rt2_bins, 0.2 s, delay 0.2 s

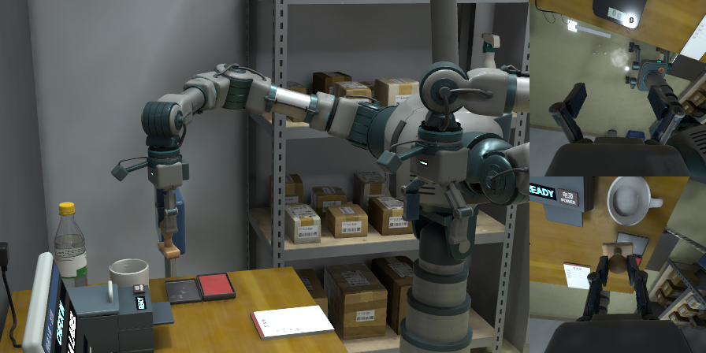R 583 -175 186, -1 0 -100, -1 -100 0, 30. L 344 360 310, 0 0 -100, 0 -100 0, 96. Base. Camera 1029 1151 694, -43 -86 -28, -89 45 0

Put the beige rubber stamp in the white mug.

0 148 120 126 128 129 127 202 128 128 128 128 128 128 0 128 128 128
